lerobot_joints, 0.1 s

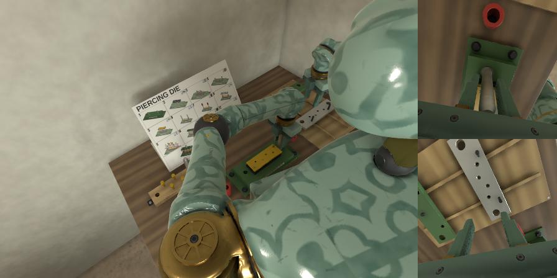R joints 90 52 -104 88 -117 86 -79, 501 -330 123, 0 0 -100, -100 -2 0, 46. L joints 77 -14 -100 65 104 -93 35, 399 -137 77, 0 -1 -100, -97 -25 0, 28. Torso joints 390. Base. Camera -12 215 779, 60 -12 -79, -33 -94 -12
{"right_j1.pos": 90.2, "right_j2.pos": 52.0, "right_j3.pos": -103.9, "right_j4.pos": 88.0, "right_j5.pos": -117.3, "right_j6.pos": 85.9, "right_j7.pos": -79.5, "right_grip.pos": 42, "left_j1.pos": 77.3, "left_j2.pos": -13.8, "left_j3.pos": -99.6, "left_j4.pos": 65.5, "left_j5.pos": 104.2, "left_j6.pos": -93.0, "left_j7.pos": 34.5, "left_grip.pos": 26, "t1.pos": 389.5, "forward.pos": 0.0, "left.pos": 0.0, "turn_left.pos": 0.0}

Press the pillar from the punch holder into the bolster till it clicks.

{"right_j1.pos": 88.8, "right_j2.pos": 51.1, "right_j3.pos": -103.4, "right_j4.pos": 86.1, "right_j5.pos": -117.4, "right_j6.pos": 84.9, "right_j7.pos": -76.9, "right_grip.pos": 42, "left_j1.pos": 82.1, "left_j2.pos": -12.7, "left_j3.pos": -97.5, "left_j4.pos": 69.9, "left_j5.pos": 109.3, "left_j6.pos": -97.2, "left_j7.pos": 38.2, "left_grip.pos": 26, "t1.pos": 389.6, "forward.pos": 0.0, "left.pos": 0.0, "turn_left.pos": 0.0}
